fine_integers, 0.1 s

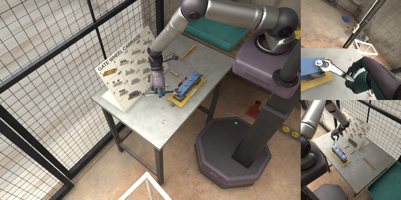R 424 309 882, -2 0 -100, -69 72 1, 13, tips 16 32 124, 24 60 126, 6 61 125, -10 44 56, -22 42 51. Base. Camera -75 898 1883, 42 -42 -81, -76 -65 -6
42423,30919,88231,11687,-28958,-104,1278,1557,3244,12436,2376,5989,12599,599,6057,12504,-1013,4361,5610,-2212,4219,5085,0,0,0

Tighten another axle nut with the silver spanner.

41869,30378,88245,11687,-28946,-94,58,1875,4963,11842,2170,4812,12182,544,5464,12273,-1024,4375,5601,-2176,4228,5088,0,-8,0
